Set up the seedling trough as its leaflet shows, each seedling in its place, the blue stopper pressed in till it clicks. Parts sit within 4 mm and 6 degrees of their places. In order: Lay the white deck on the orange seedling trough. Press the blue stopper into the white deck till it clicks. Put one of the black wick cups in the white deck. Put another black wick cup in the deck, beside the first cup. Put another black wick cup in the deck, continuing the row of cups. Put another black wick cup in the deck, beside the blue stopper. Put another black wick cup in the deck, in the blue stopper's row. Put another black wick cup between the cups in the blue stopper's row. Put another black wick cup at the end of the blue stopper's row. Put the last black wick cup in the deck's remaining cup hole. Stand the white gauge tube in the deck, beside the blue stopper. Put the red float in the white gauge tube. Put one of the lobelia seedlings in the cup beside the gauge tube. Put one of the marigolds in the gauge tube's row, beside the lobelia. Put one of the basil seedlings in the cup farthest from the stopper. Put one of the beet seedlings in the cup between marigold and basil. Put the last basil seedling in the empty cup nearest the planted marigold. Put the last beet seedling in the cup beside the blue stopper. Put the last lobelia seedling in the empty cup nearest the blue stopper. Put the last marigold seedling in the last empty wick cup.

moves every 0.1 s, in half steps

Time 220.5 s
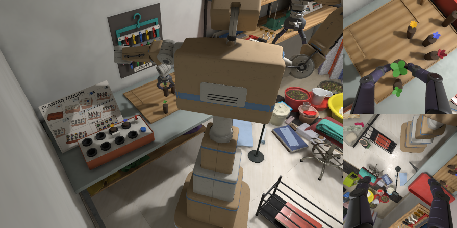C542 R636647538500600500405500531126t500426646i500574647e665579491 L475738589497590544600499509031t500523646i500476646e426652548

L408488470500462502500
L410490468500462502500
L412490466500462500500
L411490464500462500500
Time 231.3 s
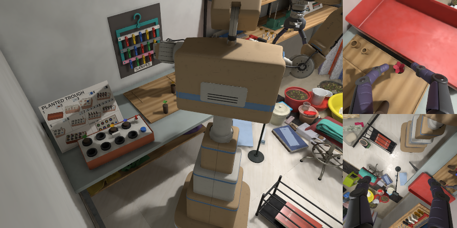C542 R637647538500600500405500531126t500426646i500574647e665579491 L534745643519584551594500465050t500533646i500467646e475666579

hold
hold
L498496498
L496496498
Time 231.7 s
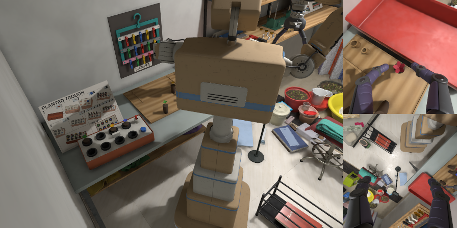C542 R637647538500600500405500531126t500426646i500574647e665579491 L534745642519584551594500466050t500533646i500467646e475666579

hold
hold
hold
L498518498
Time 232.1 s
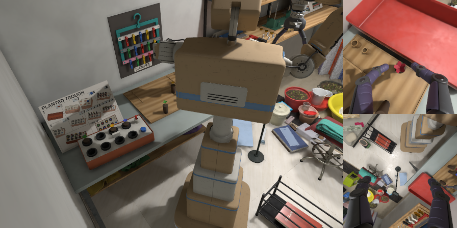C542 R637647538500600500405500531126t500426646i500574647e665579491 L534745643519584551594500466050t500533646i500467646e475666579

L498536498e518506500
L498532496e516500502
L498518498e512498503
L498526496e518504502
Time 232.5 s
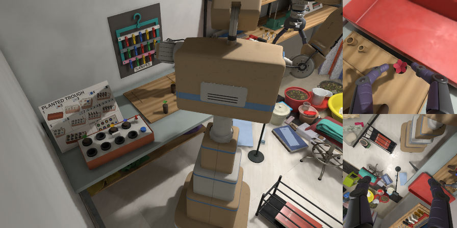C542 R637647538500600500405500531126t500426646i500574647e665579491 L533752643519584551594500466050t500533646i500467646e477667580

L500536496t500495500i500505500e526508499
L498534498e526510497
L498522498e520508498
L500510496t500495500i500505500e512504499
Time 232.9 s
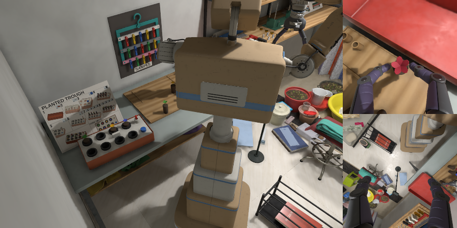C542 R637647538500600500405500531126t500426646i500574647e665579491 L533759643519584551594500466041t500529646i500471646e481668579

Lt500495500i500505500
L500496498i500505500
Lt500495500i500505500
Lt500497499i500504499
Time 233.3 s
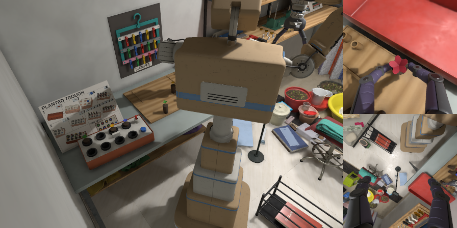C542 R637647538500600500405500531126t500426646i500574647e665579491 L533760643519584551594500466034t500525646i500475647e482668579

L500488498t500492498i500512497
L500474498t500488496i500519494e495482509
L498450498t500487496i500520493e488462515
L494428497500498500500t500486495i500520493
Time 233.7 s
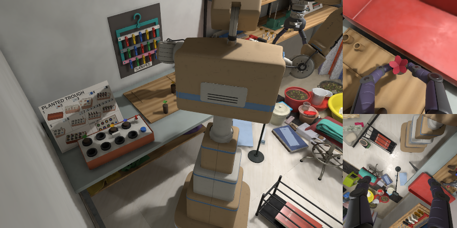C542 R637647538500600500405500531126t500426646i500574647e665579491 L533755643519584551594500465031t500524646i500476646e480665581

L477412493500492500500
L454414487500486500500
L430430482500478500500
L411452476498470500500
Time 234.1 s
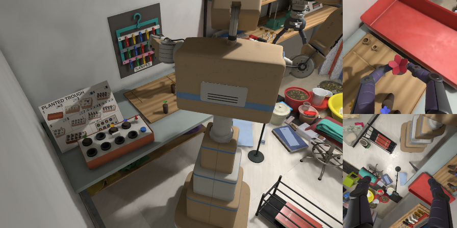C542 R637647538500600500405500531126t500426646i500574647e665579491 L527739641515583553596500472030t500523646i500477646e468655582

L400470471498466500500
L396484468500466500500
L393492464500464500500
L397494461498464500500
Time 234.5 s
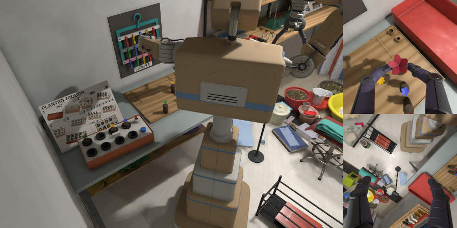C542 R636647538500600500405500531126t500426646i500574647e665579491 L503734634501583555600499499030t500523645i500477646e454652576

L399496459498464502500
L401498457498466502500
L402496453500466502500
L404494451500466500500
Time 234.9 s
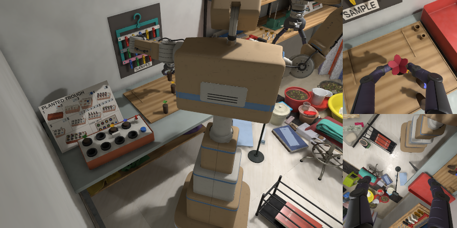C542 R636647538500600500405500531126t500426646i500574647e665579491 L483734626489584553598499521030t500523645i500477646e443651569

L406496448500464500500
L405496446500464502500
L411496444498466502500
L413496441498466500500
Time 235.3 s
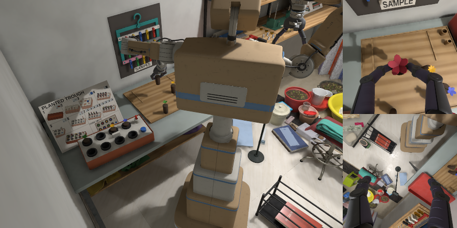C542 R636647538500600500405500531126t500426646i500574647e665579491 L461734614474584548588499548030t500523645i500477646e434648561

L414494437500466500500
L414496433500464502500
L416496431500464502500
L419496429498466500500
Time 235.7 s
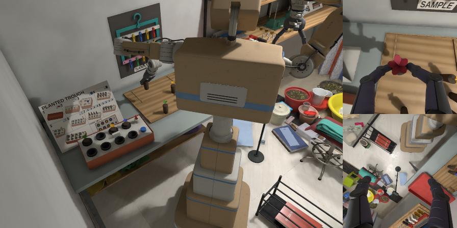C542 R636647538500600500405500531126t500426646i500574647e665579491 L444733602464584541574499567030t500523645i500477646e427644552

L423494428498466500500
L425494424500466500500
L427494422500466502500
L428496420498466502500
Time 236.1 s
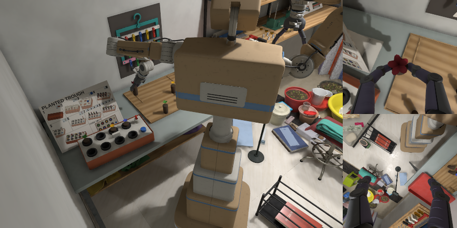C542 R636647538500600500405500531126t500426646i500574647e665579491 L427733586455584531556499583030t500523645i500477646e421639542

L432496417500466500500
L434494413500464500500
L438494410500464500500e486472451
L439496408498466500500e490474447
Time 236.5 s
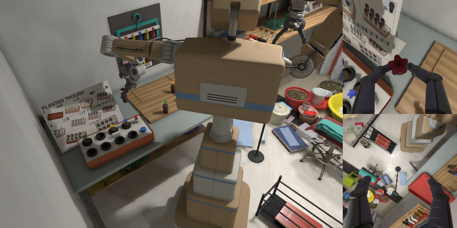C542 R636647538500600500405500531126t500426646i500574647e665579491 L412732568448584518532500595030t500523645i500477646e418632531

L443496410500466500500
L445494406500466500500
L447494405500466500500
L449494403500466500500
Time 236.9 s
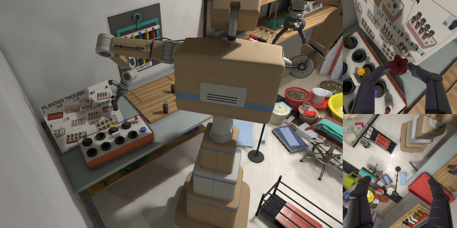C542 R636647538500600500405500531126t500426646i500574647e665579491 L400732549445584505508499600030t500523645i500477646e417626521

L453494401500466500500e501476458
L456494400500466500500e503478457
L458498400500466500500e504482463
L458500400500466500500e504486465
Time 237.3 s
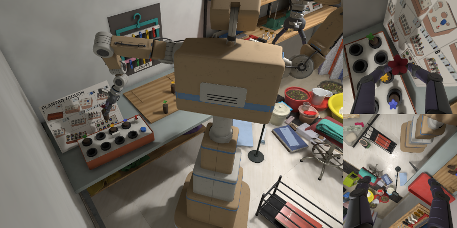C542 R636647538500600500405500531126t500426646i500574647e665579491 L389732525446584489479499598030t500523645i500477646e417621512

L465504407500468500500e503492472
L472510417500472500500
L481518438500480500500
L488522463500488500500
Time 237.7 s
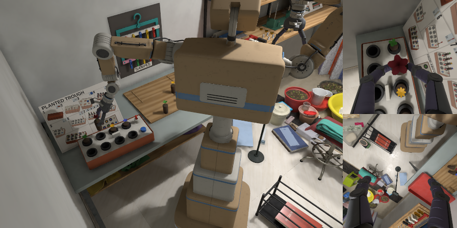C542 R636647538500600500405500531126t500426646i500574647e665579491 L382735508449584479460499592030t500523645i500477646e418621508

L496518482
L501510494500498500500
L502504498
L502500498
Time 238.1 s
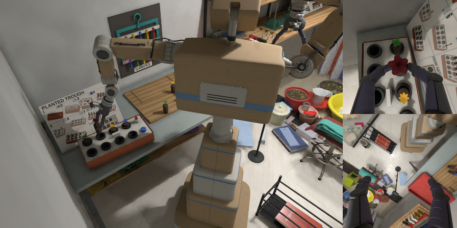C542 R636647538500600500405500531126t500426646i500574647e665579491 L382738506450584477458499591030t500523645i500477646e417624510

hold
hold
hold
hold
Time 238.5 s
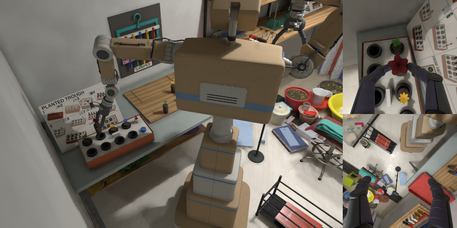C542 R636647538500600500405500531126t500426646i500574647e665579491 L382738506450584477458499591030t500523645i500477646e417624510

L504496498
hold
L504498498
hold
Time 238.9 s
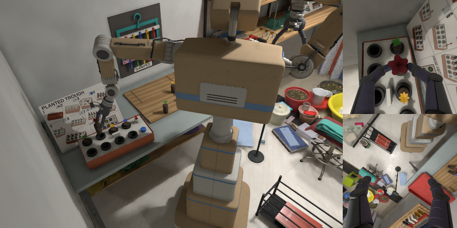C542 R636647538500600500405500531126t500426646i500574647e665579491 L382738505450584477458499591030t500523645i500477646e417624510

hold
L500512498
L500530498
L500546498
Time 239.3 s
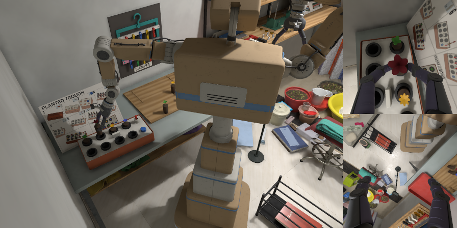C542 R636647538500600500405500531126t500426646i500574647e665579491 L382741505450584477458499591030t500523645i500477646e416627513

L500550498e499550583
L500548500e506552606
L504542498e514552591
L504530496
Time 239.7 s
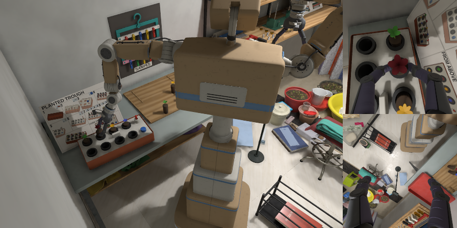C542 R636647538500600500405500531126t500426646i500574647e665579491 L382753506450584477458499591030t500523645i500477646e418637531

L504516496t500490497i500516495
L502506496t500497499i500505498
Lt500501500i500499500
Lt500503500i500497500
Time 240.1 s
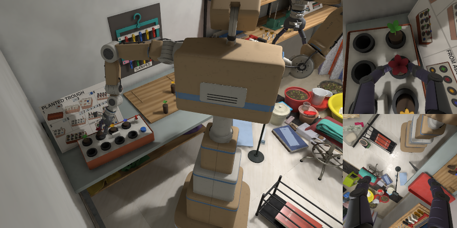C542 R636647538500600500405500531126t500426646i500574647e665579491 L382755505450584477458499591032t500524646i500476646e419641534

Lt500505500i500495500
Lt500506500i500493500
Li500493500
L502496498i500494500
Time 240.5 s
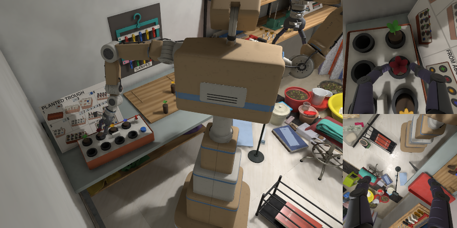C542 R636647538500600500405500531126t500426646i500574647e665579491 L382755506450584477458499591044t500530646i500470646e419641534

L504486498
L506474499i500500501e492472479
Re500500502 L519458510502494498500e493452471
L535446522502488496500t500502500i500500501e494444466
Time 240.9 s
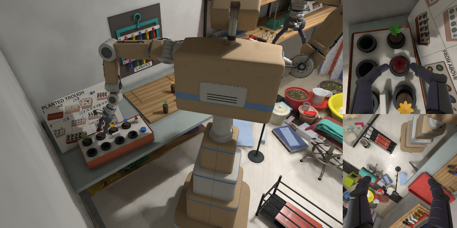C542 R636647538500600500405500531126t500426646i500574647e665579491 L384751506451584477456499590047t500531646i500467647e418635530

L559452540502480496500e497456474
L579466555504474496500i500500499e501476492
L588480563503472494500e501506508
L592488562503470494500
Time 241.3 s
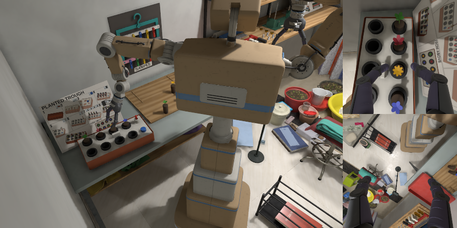C542 R636647538500600500405500531126t500426646i500574647e665580491 L399743517459587471442499581049t500533646i500468646e417629527

L590494562504470496500
L594498562504470496500
L594498562503470494500
L596498564505468493500
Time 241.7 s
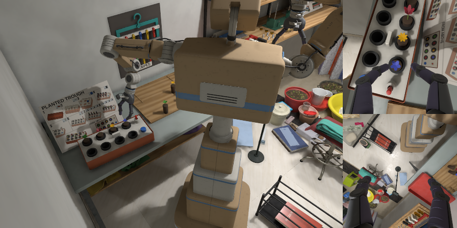C542 R636647538500600500405500531126t500426646i500574647e665579491 L415743529468589467428499569049t500533646i500468646e419635535

L594500562506470495500
L592500562506470495500
L594498564506470495500
L594498562506470495500
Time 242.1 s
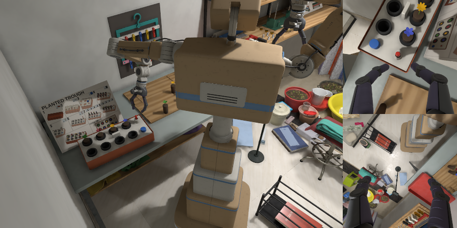C542 R636647538500600500405500531126t500426646i500574647e665579491 L438743545480592465413500549049t500533646i500468646e423642545

L591498560506470497500
L593498560506470497500
L593498560508470497500e543516560
L591500560508472497500e547504561
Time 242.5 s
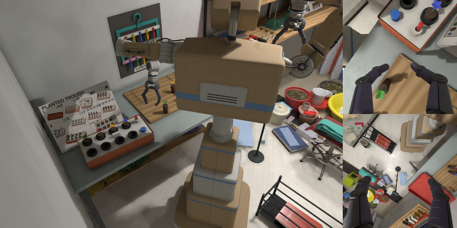C542 R636647538500600500405500531126t500426646i500574647e665579491 L457743558489593466404500529049t500533646i500468646e431648557

L585502557508474497500e549498559
L576504550506476497500e546500549
L556508536506482499500e539500538
L539510524504486500500e529502527
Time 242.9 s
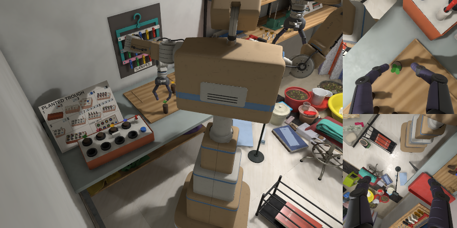C542 R636647538500600500405500531126t500426646i500574647e665579491 L473745569496595468401500512049t500533646i500468646e440648568

L519510512
L506510501
hold
hold
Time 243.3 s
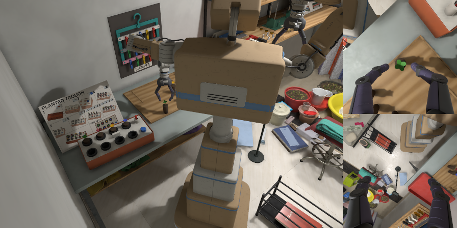C542 R636647538500600500405500531126t500426646i500574647e665579491 L476747571497595469400500509049t500533646i500468646e442649569

hold
L500516496
L498538496502500500500
L498546496
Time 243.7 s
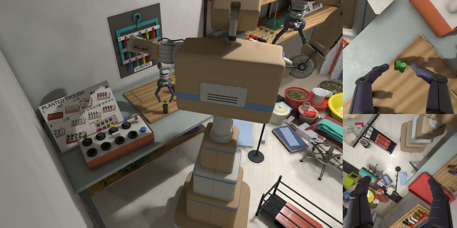C542 R636647538500600500405500531126t500426646i500574647e665579491 L475751571497595469400500509049t500533646i500468646e443651569

L500544496t500496500i500504500
L502532496
L502522498t500496500i500504500
Lt500496500i500504500
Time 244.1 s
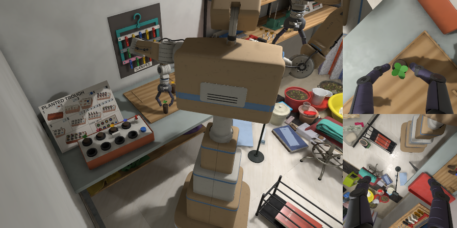C542 R636647538500600500405500531126t500426646i500574647e665579491 L475759571497595469400500509043t500530646i500471646e446655570

L500500498t500496500i500504500
Lt500496500i500504500
Lt500496500i500504500
Lt500496500i500501500
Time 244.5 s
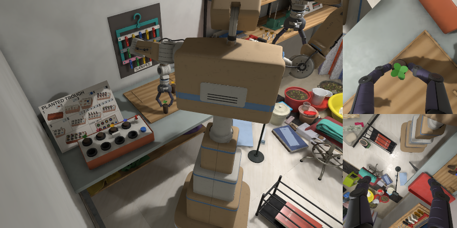C542 R636647538500600500405500531126t500426646i500574647e665579491 L475759571497595470400500509034t500525646i500474646e446655570

Lt500498499i500504499
Lt500493498i500512497
L502490498t500489496i500520494
L502476496t500488496i500519494
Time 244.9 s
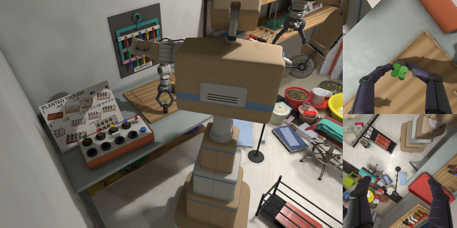C542 R636647538500600500405500531126t500426646i500574647e665579491 L475759571497595470400500509031t500524646i500476646e445655570

L500452496t500486496i500519494
L495432491
L481422476500498500500
L463424456t500487496
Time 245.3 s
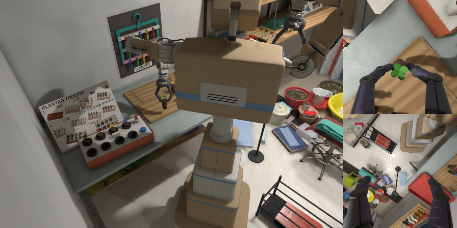C542 R636647538500600500405500531126t500426646i500574647e665579491 L473746569497595470400500509031t500523646i500476646e439648566

L449440437498496498500
L437458425
L432476419498496500500
L432484419
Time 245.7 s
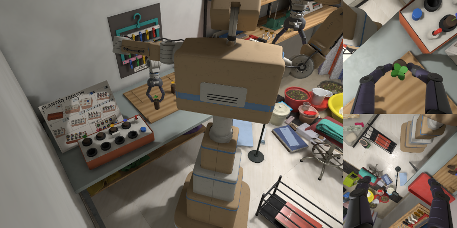C542 R636647538500600500405500531126t500426646i500574647e665579491 L461737555499595470400501506031t500523646i500476646e426642551

L432490417498496500500
L432494419498496500500
Re500500502 L432494417498496500500e471472403
L432492419500496500500
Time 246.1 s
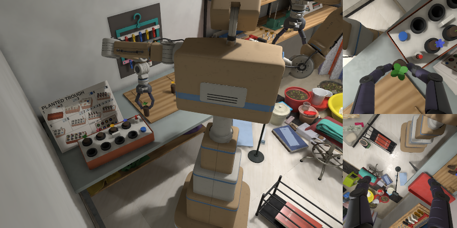C542 R636647538500600500405500531126t500426646i500574647e665579491 L446736537500595469400501503031t500523646i500476646e418635530

L435492421500496500500
L430492417500496502500
L433494421500496502500
L432494419500496502500e509472416
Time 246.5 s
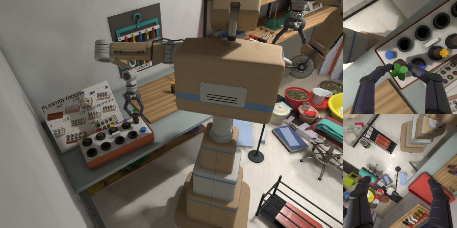C542 R636647538500600500405500531126t500426646i500574647e665579491 L433735523500595469400501501031t500523646i500476646e416628511

L432494419500496500500e513476418
L432496419500496500500
L439498424500496502500
L444500434500496502500
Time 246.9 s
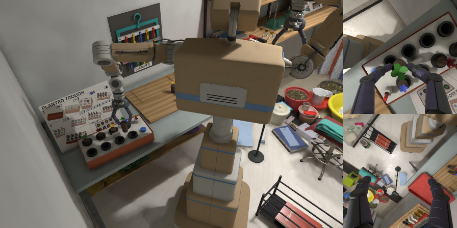C542 R636647537500600500405500531126t500426646i500574647e665579491 L419735506502595469400501498031t500523646i500476646e419623496

L458504450
L472508467
L488510481
L497508492
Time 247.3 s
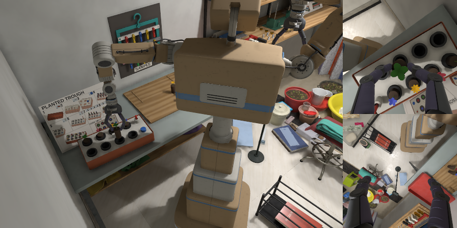C542 R636647538500600500405500531126t500426646i500574647e665579491 L411737496502595469400501496031t500523646i500476646e420623493

hold
hold
hold
L502514496
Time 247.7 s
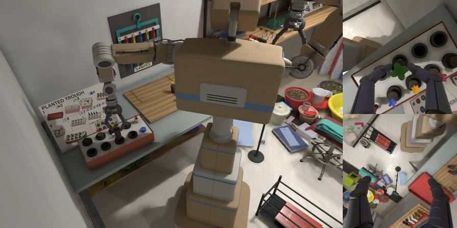C542 R636647538500600500405500531126t500426646i500574647e665579491 L410738496501595469400500496031t500523646i500476646e420624493

L500532496e494532503
L500546496
L502552498
L502548498
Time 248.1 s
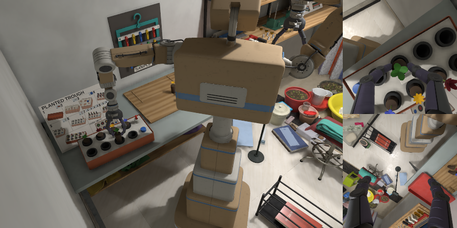C542 R636647538500600500405500531126t500426646i500574647e665579491 L410746496502595469400501496031t500523646i500476646e419632495

L502542500
L502526500e500528502
L502514498t500490497i500515495e504528485
L502506496t500497499i500505499
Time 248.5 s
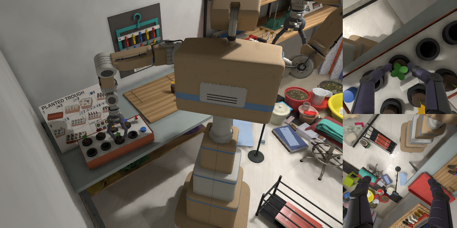C542 R636647538500600500405500531126t500426646i500574647e665579491 L410755496502595469400500496031t500524646i500476646e418638495

Lt500501500i500499500
Lt500503500i500497500
Lt500505500i500495500
L502498500t500506500i500494500
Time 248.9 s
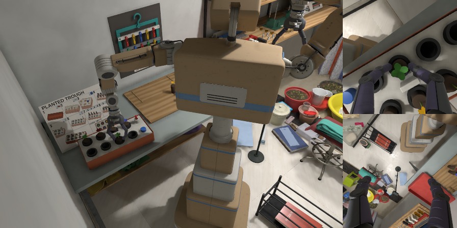C542 R636647538500600500405500531126t500426646i500574647e665579491 L410755496501595469400500496037t500527646i500474646e419639495

Li500494500
L502496498t500502500i500494500
L502486498
L502472498i500499500
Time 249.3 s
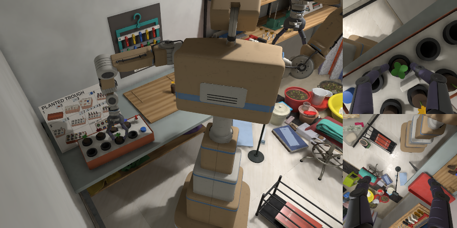C542 R636647538500600500405500531126t500426646i500574647e665579491 L410754496501595469400500496047t500531646i500467646e419638495

L502450498i500502500
L504430502t500502500i500500501
L514416517500502500500e508444485
L526416535502504500500i500499500
